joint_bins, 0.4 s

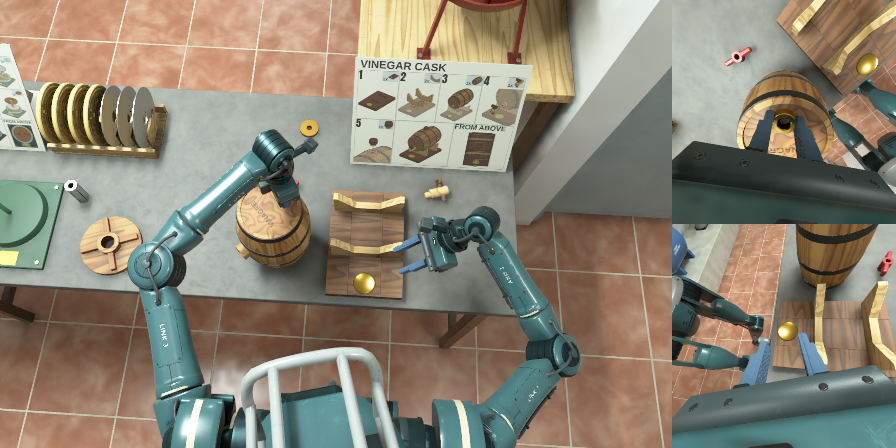R joints 54 45 -44 96 -73 89 -61, 448 -140 168, -17 69 -71, 97 25 0, 40. L joints 98 22 -85 67 -86 101 -15, 559 133 237, -1 1 -100, -87 -48 0, 29. Torso joints 418. Base. Camera 66 -12 1377, 35 2 -93, 5 -100 0

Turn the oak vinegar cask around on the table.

128 128 128 128 128 128 128 92 127 132 131 140 129 129 79 1 128 128 128 128
